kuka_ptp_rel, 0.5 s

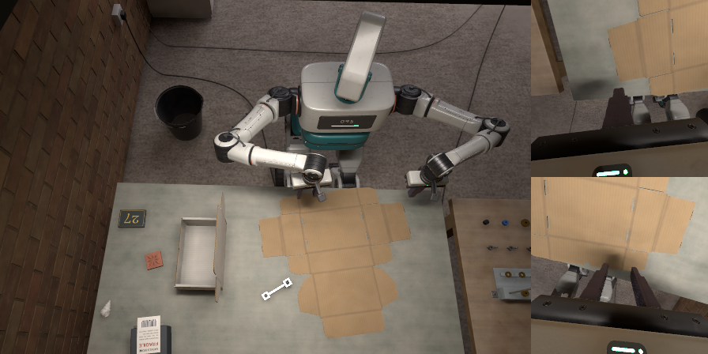R joints 111 39 -85 110 -68 102 -114, 383 -149 129, -1 0 -100, 12 -99 0, 48. L joints 109 56 -85 114 -70 105 -118, 382 242 116, -1 -1 -100, 2 -100 1, 0. Torso joints 204. Base. Camera 895 -317 1518, -39 1 -92, 2 100 1

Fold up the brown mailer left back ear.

R: PTP_REL {A1 -6.79, A2 -6.89, A3 -5.65, A4 -13.55, A5 -9.41, A6 -6.32, A7 -8.97}
R: GRIP(120.1)
L: PTP_REL {A1 -6.61, A2 -16.74, A3 -5.72, A4 -25.72, A5 -9.66, A6 -7.02, A7 -8.09}
L: GRIP(0.2)
